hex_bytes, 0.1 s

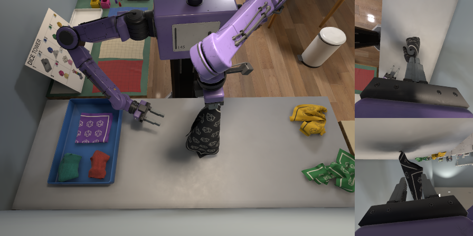R -96 844 381, 90 26 -34, 35 0 94, 40. L 104 513 283, 17 98 -1, 4 -1 -100, 2. Base. Camera 1757, -1 91 42, 100 1 0

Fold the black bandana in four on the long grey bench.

800800800800800800944800800800800800800FFF800800800
